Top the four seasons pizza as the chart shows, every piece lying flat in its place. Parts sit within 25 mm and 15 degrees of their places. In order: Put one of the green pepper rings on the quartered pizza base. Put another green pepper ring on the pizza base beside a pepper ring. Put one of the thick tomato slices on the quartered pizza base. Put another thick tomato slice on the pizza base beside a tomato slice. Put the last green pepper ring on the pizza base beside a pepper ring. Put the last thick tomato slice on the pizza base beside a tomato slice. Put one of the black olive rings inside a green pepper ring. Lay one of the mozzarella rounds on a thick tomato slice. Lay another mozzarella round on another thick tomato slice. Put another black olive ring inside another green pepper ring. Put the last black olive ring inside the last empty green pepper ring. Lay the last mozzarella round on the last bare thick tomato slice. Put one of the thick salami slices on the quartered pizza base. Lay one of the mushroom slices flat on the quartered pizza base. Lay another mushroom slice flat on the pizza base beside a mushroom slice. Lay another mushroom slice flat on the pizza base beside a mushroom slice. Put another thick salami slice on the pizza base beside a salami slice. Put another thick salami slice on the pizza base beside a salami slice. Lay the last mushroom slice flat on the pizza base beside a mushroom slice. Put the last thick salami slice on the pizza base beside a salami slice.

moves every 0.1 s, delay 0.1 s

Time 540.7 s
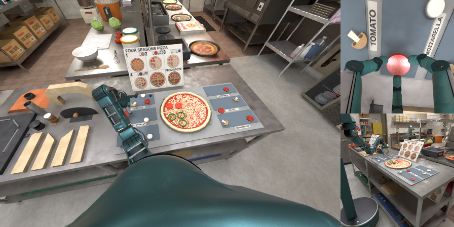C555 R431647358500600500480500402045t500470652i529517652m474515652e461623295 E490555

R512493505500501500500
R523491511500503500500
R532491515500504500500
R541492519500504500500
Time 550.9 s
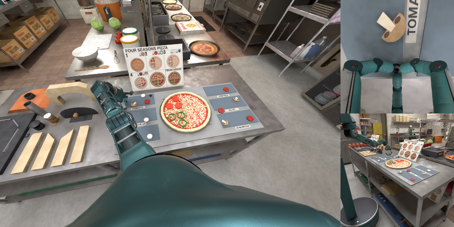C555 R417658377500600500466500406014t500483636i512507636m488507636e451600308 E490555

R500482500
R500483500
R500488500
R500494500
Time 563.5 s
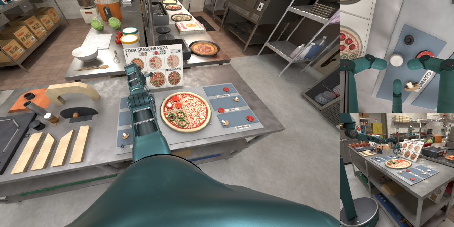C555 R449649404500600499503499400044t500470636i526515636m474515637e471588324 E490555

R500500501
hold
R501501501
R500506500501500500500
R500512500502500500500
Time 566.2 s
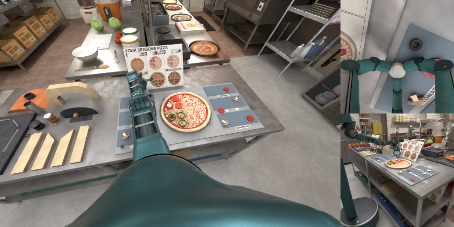C555 R448658404499600504503504400026t500478636i519511636m482510636e471593322 E490555

R500482500498500500500
R500489499498500499500
R500493500
hold
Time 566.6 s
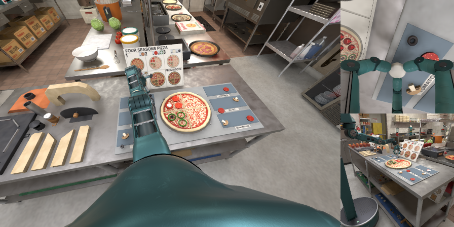C555 R448651404500600501503501400026t500479636i518511636m482510636e471589324 E490555

hold
hold
hold
R505497499
R512493498499502500500
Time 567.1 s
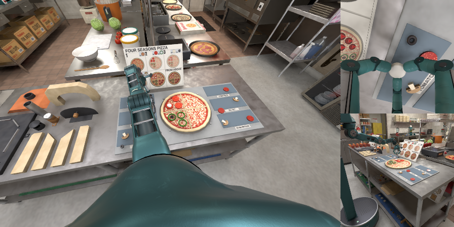C555 R448650404500600501503501400026t500479636i518511636m482510636e470588324 E490555

R523492497499504500500
R534491495500505500500
R544494492500507500500
R549495491499508500500
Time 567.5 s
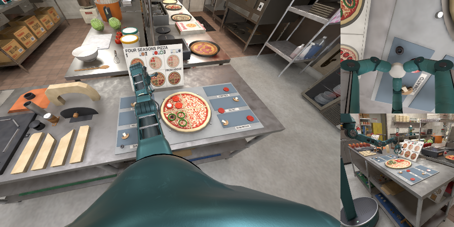C555 R457647403500600501498501400026t500479636i518511636m482510636e475597322 E490555

R551497491499509500500
R551498491499509500500
R551500491499509500500
R551500492500509500500
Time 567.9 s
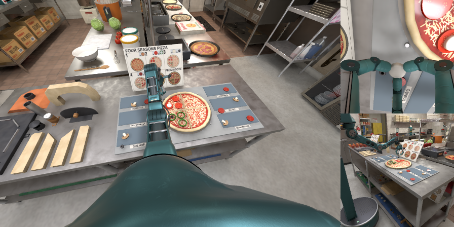C555 R480646398500600500484500401026t500479636i518511636m482510636e486607319 E490555

R550502492500510500500
R547503492499509500500
R543505492499508499500
R536507494500507499500
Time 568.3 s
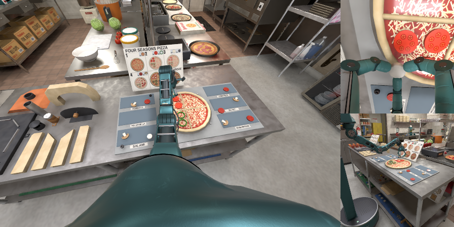C555 R501647395499600500471500404026t500479636i518511636m482510636e496612317 E490555

R524513496500505500500
R513516498500503500500
R505515499
R501512500i498498499m503498499
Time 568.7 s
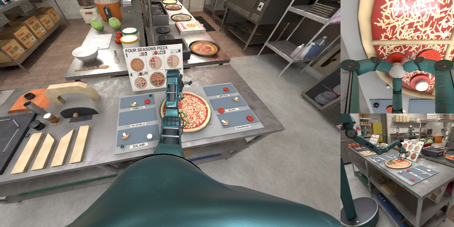C555 R510652393499600500465500406026t500479636i518511636m482510636e501615314 E490555

Rt500501500i499499500m501499500
Rt500499500i501500500m499500500
Rt500498500i501501500
R500500500t500498500i502501500m498501500
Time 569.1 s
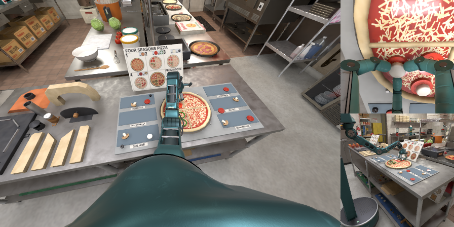C555 R510655393500600500465500406027t500478636i519511637m481511637e501616314 E490555

Rt500497500m498501500
Rt500498500i502501500m497501500
hold
hold
hold
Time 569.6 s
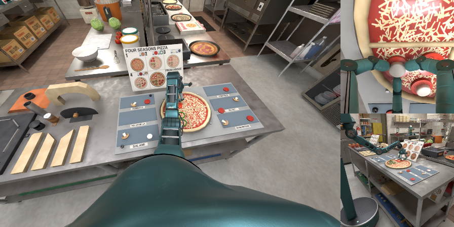C555 R510655394500600500465500406034t500475636i522513637m478512637e501616314 E490555

R500493500
R497486500t500501500i499500499m501500499
R486482503500497500500i499499500m501499500
R473483506500495500500
R460487509500492500500
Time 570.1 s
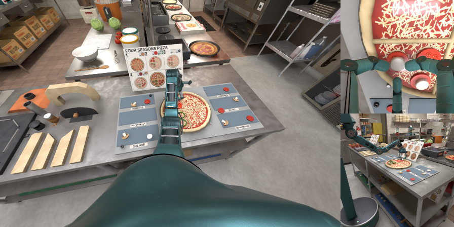C555 R508650394500600500466500406033t500476636i521512636m479512636e500614315 E490555

R452492510500491500500
R448497511500490500500
R448499512500490500500
R450500512500491500500
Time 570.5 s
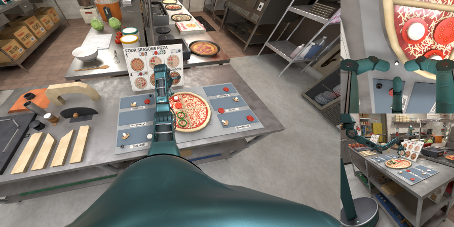C555 R492646397500600500477500403032t500476636i521512637m479512637e491609318 E490555

R451501511500492500500
R458502509501493500500
R466503507501494500500
R476505505500496501500
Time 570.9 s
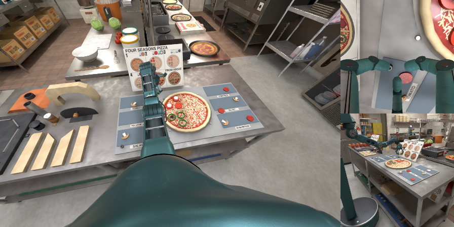C555 R471647402500600499489499401032t500476636i521512637m479512637e481600322 E490555

R486505504500497501500
R494503502
R498501500
hold
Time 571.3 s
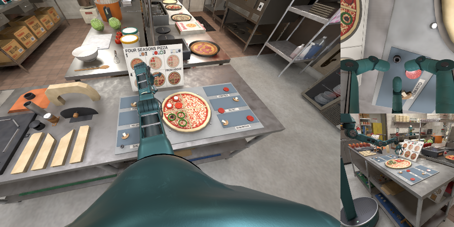C555 R462648404500600499495499400032t500476636i521512637m479512637e478596323 E490555

hold
R500507501
R501514501
R501519501501501500500
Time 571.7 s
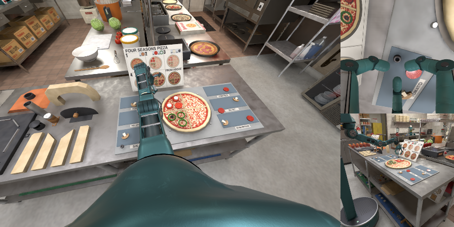C555 R462649404500600500495500400032t500476636i521512637m479512637e478596323 E490555

R500520501
R499517500
R500510500
R500505500
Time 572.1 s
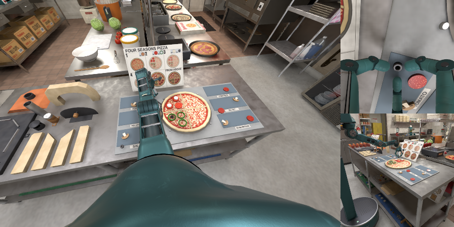C555 R462657404500600500494500400032t500476636i521512637m479512637e478596323 E490555

hold
hold
Rt500502501i497498500m502499500
Rt500504501i495497500m504497500
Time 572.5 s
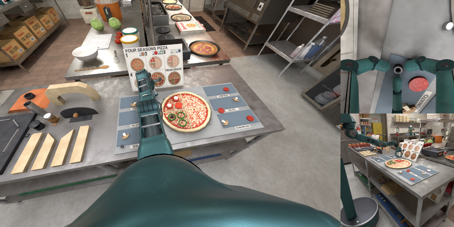C555 R462658405500600501494501400031t500476636i521512637m479512637e478596323 E490555

Rt500504500
Rt500504500i495497500m504497500
Rt500504500i495497500m504497500
Rt500504500i495497500m504497500
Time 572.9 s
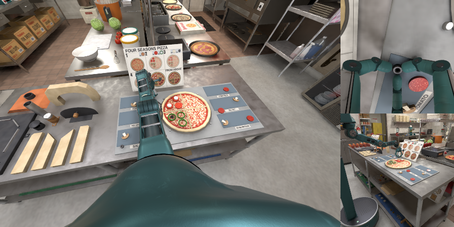C555 R462658405500600501494501400022t500480637i516509637m483510637e478596323 E490555

Rt500504500i495497500m505497500
Rt500500499i499499499m501500499
Rt500501498i497498497m503498497
Rt500502497i496498496
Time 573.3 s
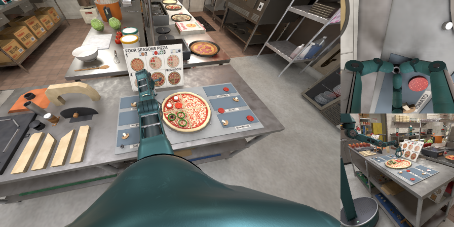C555 R462658405500600501494501400015t500483637i512507638m486508637e478596323 E490555

R500500500t500503498m504498498
R500496500t500503499i496498498
R500492500
R500486500
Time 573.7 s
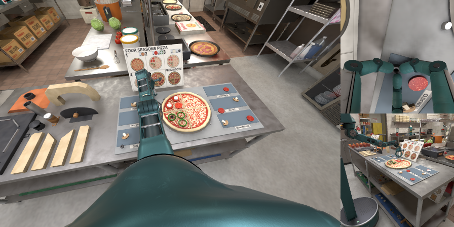C555 R462657405500600501494501400014t500483636i512507637m487508637e478596323 E490555

R500482500
R500483500
R500488500
R500494500
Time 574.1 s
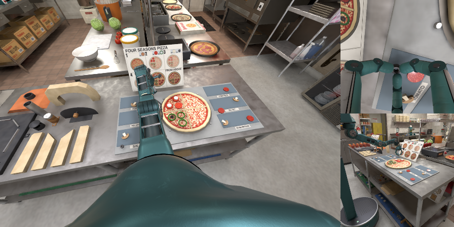C555 R462651405500600501494501400014t500483636i512507637m487508637e478597323 E490555

hold
hold
hold
R505497495
R512493490500502500500
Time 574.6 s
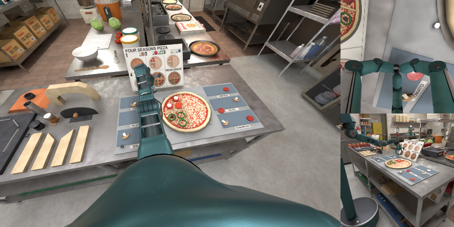C555 R462650405500600501494501400014t500484636i512507637m487508637e478596323 E490555

R523492481499504500500
R531492474499505500500
R539495467499507500500
R543496464499508499500
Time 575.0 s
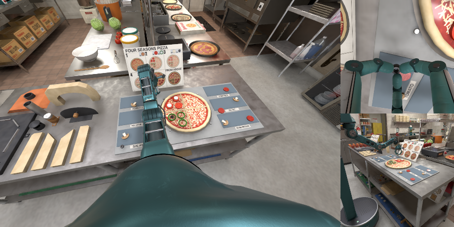C555 R470647398500600501490501401014t500484636i512507637m487508637e482608318 E490555

R544498463499509499500
R544499463499510500500
R544500463499510500500
R545501463498510499500
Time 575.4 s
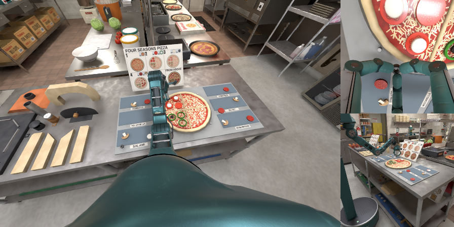C555 R486646384500600501479501402014t500484636i512507637m487508637e491622308 E490555

R544502463498511499500
R543503464499512500500
R540505467499511500500
R535508471499510500500
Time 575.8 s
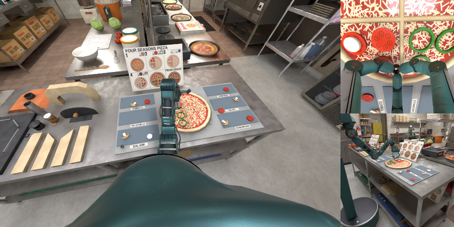C555 R504646369500600500464500407014t500484636i512507637m487508637e499630299 E490555

R525513479499507499500t500502499m504497497
R515518488499504499500
R506517495
R502514499500501500500t500501500i497498498m503498498
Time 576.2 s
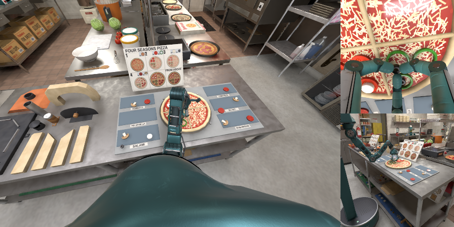C555 R517651358500600500453500412014t500484636i512507637m487508637e503635292 E490555

R500507500i499499499m501499499
Rt500499500i501500500m499500500
Ri501501500m499501500
Rt500498499i502501500m498501500
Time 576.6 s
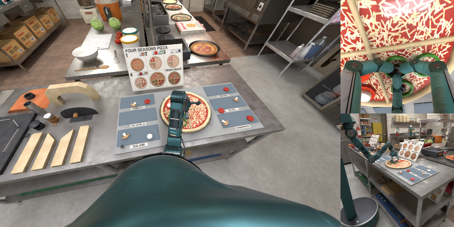C555 R518655357500600500452500412014t500483637i512507637m487508637e503637289 E490555

Rt500499500i504502500m498501500
hold
Ri502501500
hold
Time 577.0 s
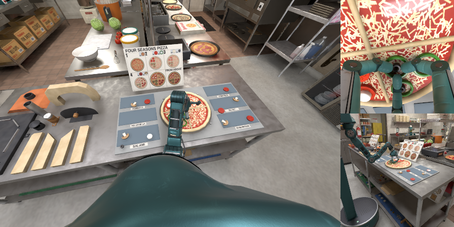C555 R518655357500600500452500412019t500482636i515509637m485509637e503637289 E490555

hold
R500493500
R498486499t500498500i502501500m498501500
R487482492500497500500t500494500i505503500m495503500
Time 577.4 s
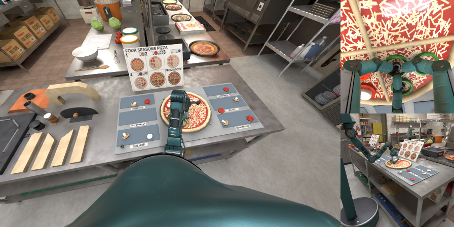C555 R518653357500600500452500412020t500482637i516509637m484509637e503636290 E490555

R473483484500494500500m495503500
R461488477500492500500
R455493473499490500500
R452496471499488500500
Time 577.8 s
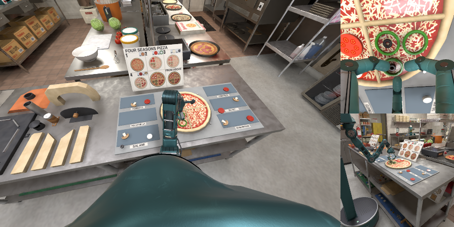C555 R506647350500600501460501408031t500476637i520512637m480512637e499637289 E490555

R452498471499488500500
R452499472500487501500
R452499472501486501500
R452499471502486501500
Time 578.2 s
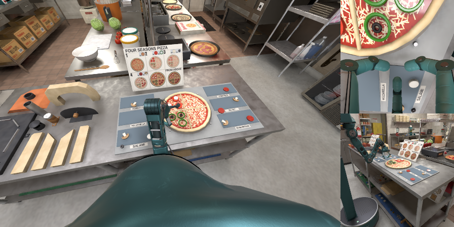C555 R486646338500600501478501403032t500476637i521512637m479512637e491640282 E490555

R453500471503485501500
R453500471502484502500
R452501471501484502500
R452501472500484501500
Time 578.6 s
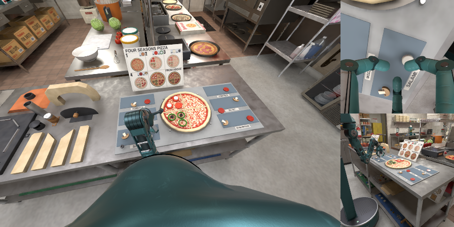C555 R466646326499600505500505400032t500476637i521512637m479512637e484643273 E490555

R452502472499483501500
R453502473498483500500
R454503474498484499500
R460504477497486499500
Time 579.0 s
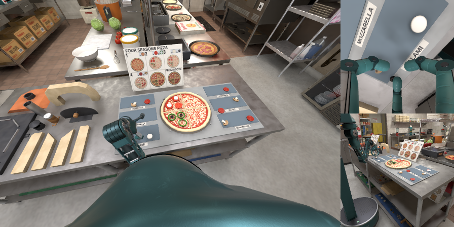C555 R446646314498600504523504403032t500476637i521512637m479512637e478644268 E490555

R467505480497488499500
R477506487497492499500
R485505492498495500500
R493503496
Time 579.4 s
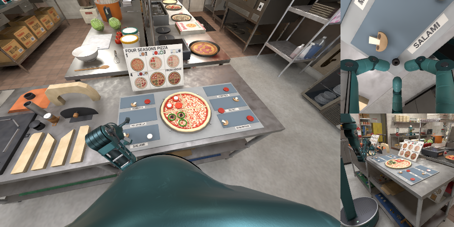C555 R433649307501600500538500407032t500476637i521512637m479512637e473643266 E490555

R498501499
hold
hold
R500506500
R499513500501499500500
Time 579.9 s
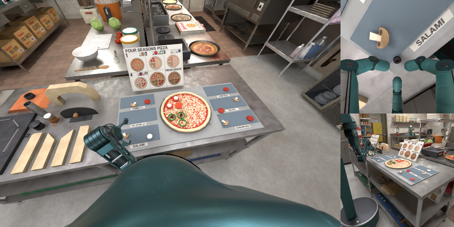C555 R432649306500600500539500408032t500476637i521512637m479512637e472643265 E490555

R499518499
R499520499
R499517500500500500500
R499511500
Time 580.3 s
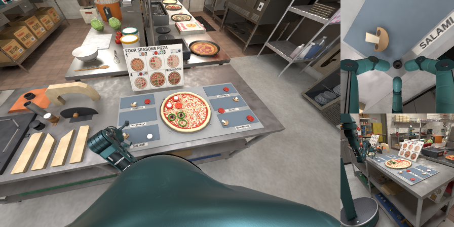C555 R432655306500600500540500408032t500476637i521512637m479512637e476644262 E490555

R499505500
hold
hold
Rt500504500i497498500m503498500
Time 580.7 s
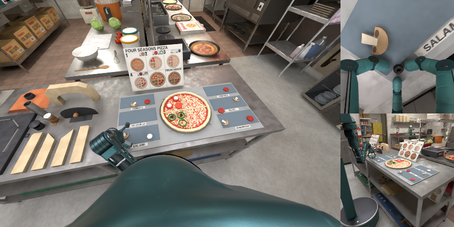C555 R431659306500600500540500408032t500476637i521512637m479512637e478645261 E490555

Rt500506500i495497500m505497500
hold
Rt500504500i495497500m505497500
Rt500503500i495497500m505497500
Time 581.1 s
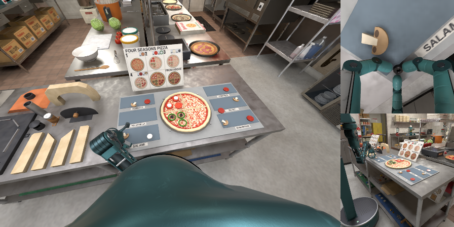C555 R431659306500600500540500408021t500481637i516509637m484509637e478645261 E490555

Rt500504500i495497500m505497500
Rt500504500i499500500m500500499
Rt500504500i500500499m500500499
Rt500501498i496498497m504498497
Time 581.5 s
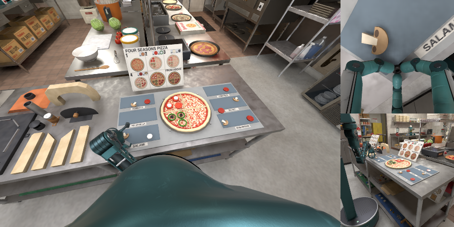C555 R431659306500600500540500408015t500485637i514508638m486508637e478645261 E490555

Ri494497496m506497497
Ri495497497m505497498
R500496500i496498498
R500492500
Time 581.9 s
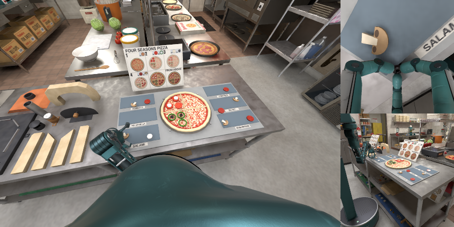C555 R431659306500600500540500408014t500484636i513508637m487508637e478645261 E490555

R500486500
R500482500
R500483500
R500488500
